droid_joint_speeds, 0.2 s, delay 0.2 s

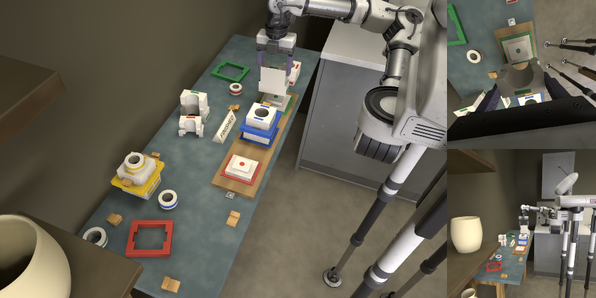R joints 94 107 -73 112 -66 101 112, 578 -236 186, -6 1 -100, -100 -1 6, 82. Torso joints 671. Base. Camera 356 678 830, 27 -61 -74, -92 -40 0

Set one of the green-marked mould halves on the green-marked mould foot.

[-0.01, -0.02, -0.04, 0.02, -0.03, -0.03, 0.01, 0.35, 0.000, 0.000, 0.000, 0.00]
